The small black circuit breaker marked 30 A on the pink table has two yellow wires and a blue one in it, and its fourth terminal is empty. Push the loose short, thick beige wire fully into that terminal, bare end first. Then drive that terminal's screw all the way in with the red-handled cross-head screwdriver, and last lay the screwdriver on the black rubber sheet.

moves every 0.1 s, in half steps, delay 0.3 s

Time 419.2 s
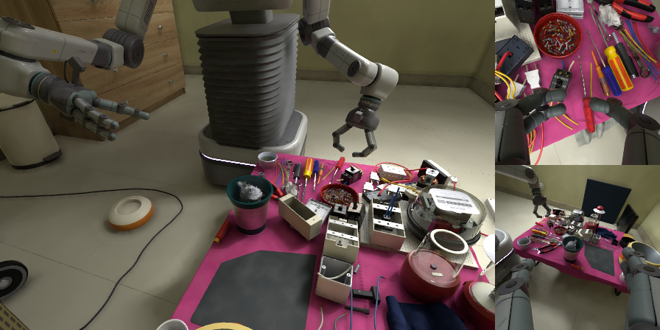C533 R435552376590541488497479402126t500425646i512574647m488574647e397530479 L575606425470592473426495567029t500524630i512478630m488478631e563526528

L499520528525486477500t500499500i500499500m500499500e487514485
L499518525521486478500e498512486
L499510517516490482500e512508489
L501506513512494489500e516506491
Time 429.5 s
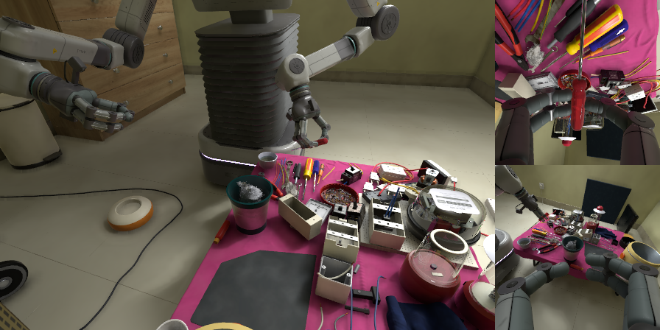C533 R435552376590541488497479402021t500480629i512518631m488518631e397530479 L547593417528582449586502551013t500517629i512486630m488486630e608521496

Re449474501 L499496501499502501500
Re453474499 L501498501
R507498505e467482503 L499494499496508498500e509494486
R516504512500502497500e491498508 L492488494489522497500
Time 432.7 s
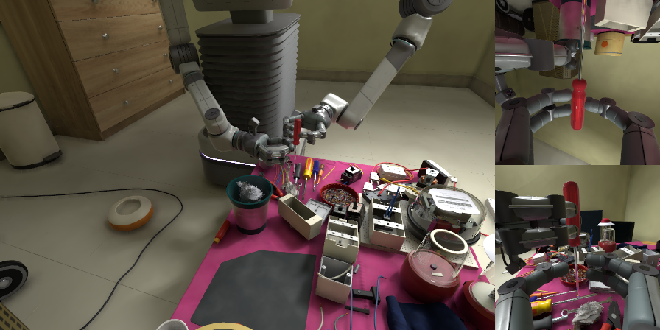C533 R527591405588500452452500412021t500480629i512518631m488518631e438545510 L528576403437500423577500437013t500517629i512486630m488486630e623504464

L500496500
R499494501 L499494499
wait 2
R500496503
hold
R501496501
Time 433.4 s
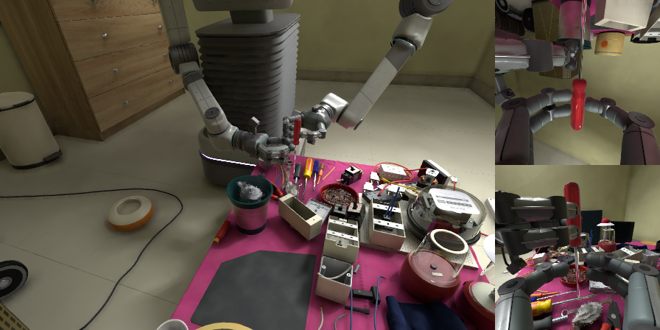C533 R527591405588500452452500412021t500480629i512518631m488518631e438545510 L528576403437500423577500437013t500517629i512486630m488486630e623504464

R512496495
R520496490
R520496490
R510498493
hold
R500496500
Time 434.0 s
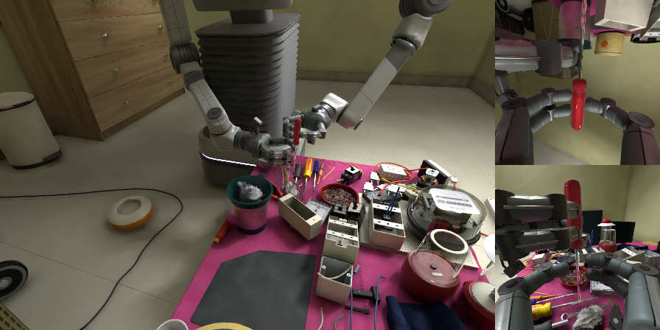C533 R530590404588500452452500412021t500480629i512518631m488518631e439544508 L528576403437500423577500437013t500517629i512486630m488486630e623504464

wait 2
Rt500504500i500497500m500497500
Rt500505500i500495500m500495500
Rt500505500i500495500m500495500
Ri500495500m500495500
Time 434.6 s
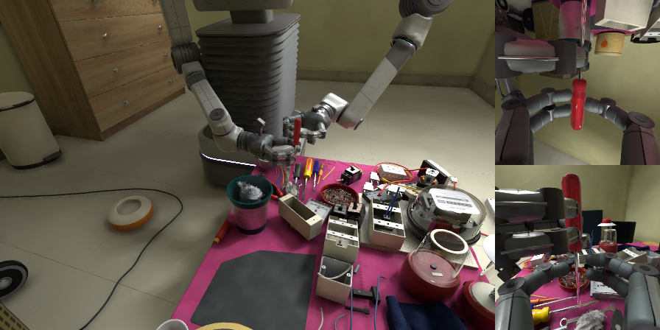C533 R531591403588500452452500412021t500481629i512518631m488518631e441544507 L528576403437500423577500437013t500517629i512486630m488486630e623504464

Rt500503500i500495500m500495500
Rt500503500i500495500m500495500
Rt500503500i500495500m500495500
Rt500504500i500495500m500495500
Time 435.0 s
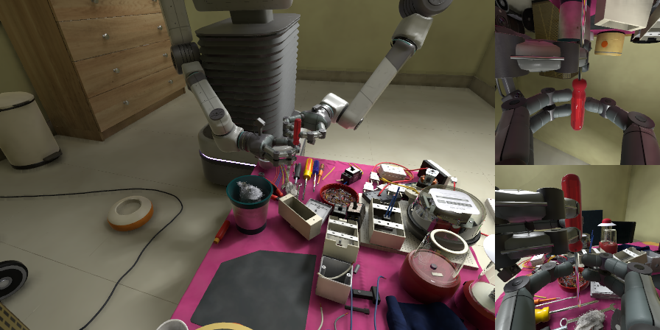C533 R531591403588500452452500412010t500486629i512512631m488512631e440544507 L528576403437500423577500437013t500517629i512486630m488486630e623504464

Rt500504500i500495500m500495500
Rt500501499i500499499m500499499
Rt500503497i500497497m500497497
Rt500506495i500495496m500495496
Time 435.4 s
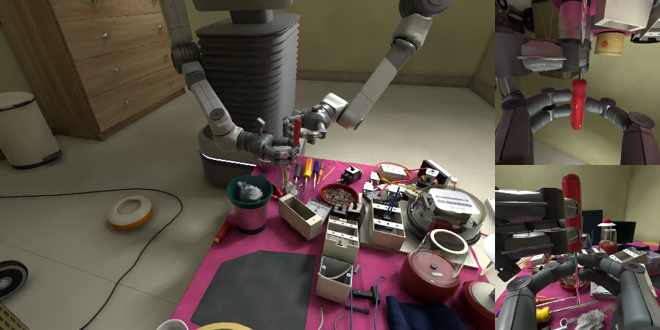C533 R531591403588500452452500412001t500489630i512507631m488507631e440544507 L528576403437500423577500437013t500517629i512486630m488486630e623504464

hold
Rt500507496i500494497m500494497
hold
hold
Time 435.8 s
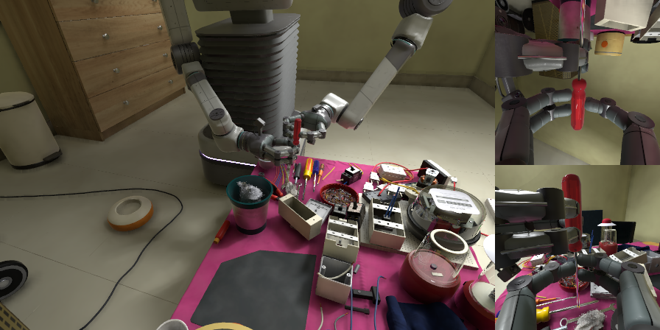C533 R531591403588500452452500412000t500490628i512507630m488507630e440544507 L528576403437500423577500437013t500517629i512486630m488486630e623504464

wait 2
Li500506498m500505498
Lt500499505i500499505m500499505
Lt500519516i500477517m500477517
Lt500544518i500459517m500459517
Lt500553510i500450510m500450510
Lt500536501i500465501m500465501
Lt500517498
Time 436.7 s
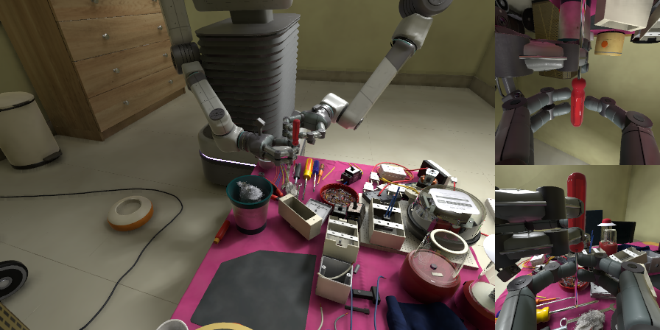C533 R531591403588500452452500412000t500490628i512507630m488506630e440544507 L528576403437500423577500437023t500520636i512480638m488480638e623504464

Lt500508498i500490498m500490498
hold
L500496500501500499500t500498499i500502499m500502499
L500496500512500489500t500491500i500511500m500511500
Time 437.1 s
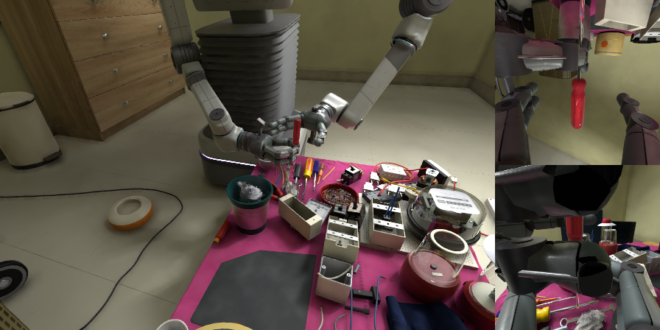C533 R531591403588500452452500412000t500490628i512507630m488506630e440544507 L528576403437500423577500437122t500571647i512432648m488432648e623504464

L500494500522500483500t500489500i500511500m500511500
L501492501529502479500t500489499i500510499m500510499
L501492501529502479500t500492499i500510499m500510499
L501492501529502479500t500494500i500510500m500511500
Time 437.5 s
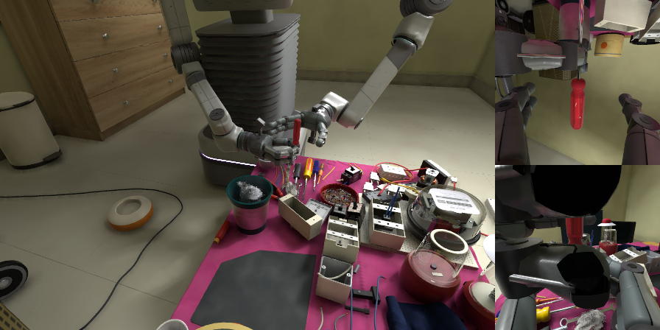C533 R531591403588500452452500412000t500490628i512507630m488506630e440544507 L528576402437504423577500437120t500570646i512432647m488432647e624502464

L499492501529502479500t500495500i500512500m500512500
L499492501529502479500t500494500i500512500m500512500
L499492501529502479500t500492500i500512500m500512500
L500492500528502480500t500492500i500512500m500512500
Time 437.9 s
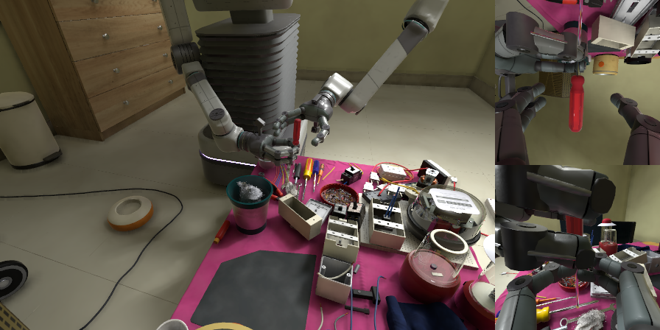C533 R531591403588500452452500412000t500490628i512507630m488506630e440544507 L528576402439530427577502436095t500558646i512446647m488446646e629492460

L500492500528502480500t500491500i500512500m500512500
L500492500528502477500t500491500i500512500m500512500
L501492499528502477500t500491500i500512500m500512500
L501494499529500479500t500491500i500510500m500506500
